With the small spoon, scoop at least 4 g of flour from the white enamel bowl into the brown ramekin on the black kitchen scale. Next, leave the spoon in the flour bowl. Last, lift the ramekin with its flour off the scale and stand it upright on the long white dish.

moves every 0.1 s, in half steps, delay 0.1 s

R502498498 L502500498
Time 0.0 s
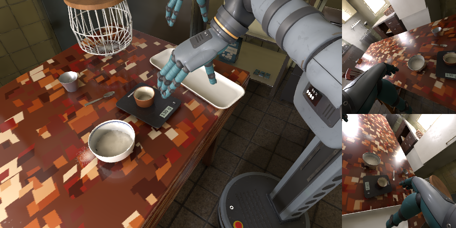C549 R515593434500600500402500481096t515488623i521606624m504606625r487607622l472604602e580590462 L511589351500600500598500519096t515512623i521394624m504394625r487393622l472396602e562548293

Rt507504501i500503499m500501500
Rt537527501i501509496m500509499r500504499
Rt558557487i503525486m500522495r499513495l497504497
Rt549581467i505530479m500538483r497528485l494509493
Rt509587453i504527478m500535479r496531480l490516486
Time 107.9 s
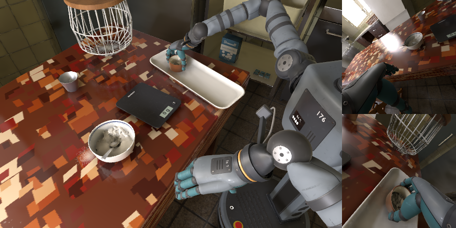C549 R507663471499600500427499568071t515503626i521589626m504588625r487586622l473584611e590593462 L521626307500600500599500484096t515512623i521394624m504394625r487393622l472396602e585591249

Ri500502500m500502500r500502500l500503499
Rt500499500i500502500m500502500r500503500l500503499
Rt500498501i500503500m500503500r500503500l500503499
Rt500492499i500510500m500510500r500510500l500508497
Rt500488497i500512499m500513500r500516500l499513495
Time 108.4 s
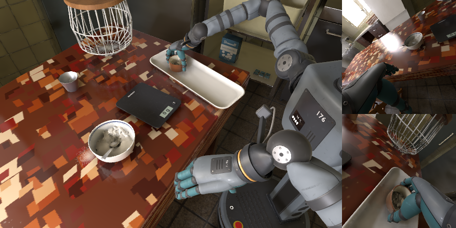C549 R507664471500600500427500568079t515498626i521593626m504592625r487590622l474586610e590593462 L521626307500600500599500484096t515512623i521394624m504394625r487393622l472396602e585591249

Rt500487496i500509498
Rt500493498l498513495
Rt500499500i500502500r501502500
Rt500503501
Rt500503501l499504498
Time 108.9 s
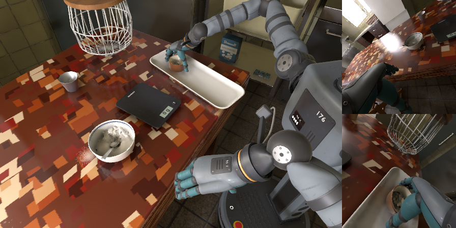C549 R507664471500600500427500568096t515487623i521605624m504604625r487605622l473600605e590593462 L521626307500600500599500484096t515512623i521394624m504394625r487393622l472396602e585591249

hold
Ri500499500
hold
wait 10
R502490498
R502466498
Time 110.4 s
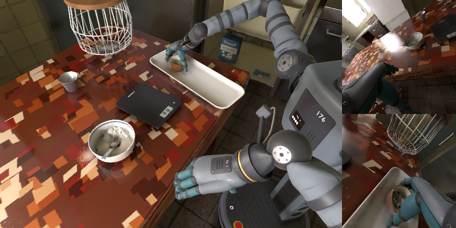C549 R507664471500600500427500568096t515489623i521604624m504604625r488605622l472603603e590593462 L521626307500600500599500484096t515512623i521394624m504394625r487393622l472396602e585591249

R502444498
R505434497
R507432495
R512430490
R516432485
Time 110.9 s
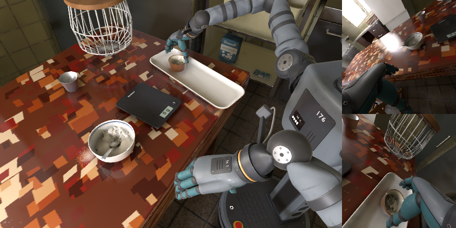C549 R508650471500600500427500568096t515489623i521604624m504604625r488605622l472603603e593588460 L521626307500600500599500484096t515512623i521394624m504394625r487393622l472396602e585591249

R518438484
R515452487
R510476494
hold
hold
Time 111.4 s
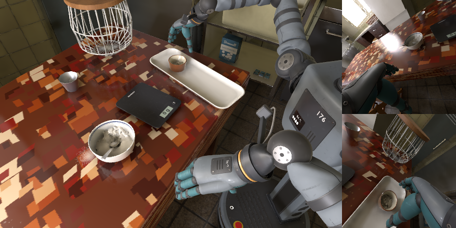C549 R511636468500600500427500568096t515489623i521604624m504604625r488605622l472603603e597583459 L521626307500600500599500484096t515512623i521394624m504394625r487393622l472396602e585591249

hold
hold
hold
hold
hold
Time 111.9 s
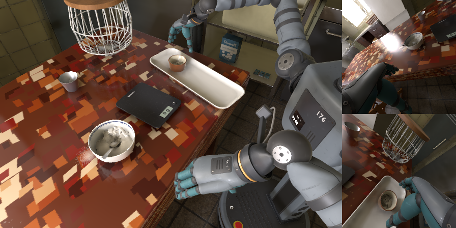C549 R511636468500600500427500568096t515489623i521604624m504604625r488605622l472603603e597583459 L521626307500600500599500484096t515512623i521394624m504394625r487393622l472396602e585591249

hold
hold
hold
hold
hold
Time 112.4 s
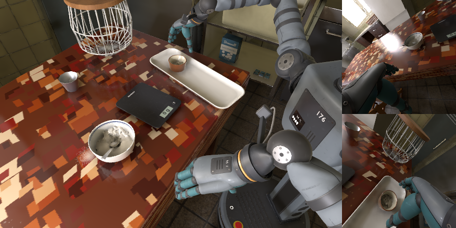C549 R511636468500600500427500568096t515489623i521604624m504604625r488605622l472603603e597583459 L521626307500600500599500484096t515512623i521394624m504394625r487393622l472396602e585591249

done
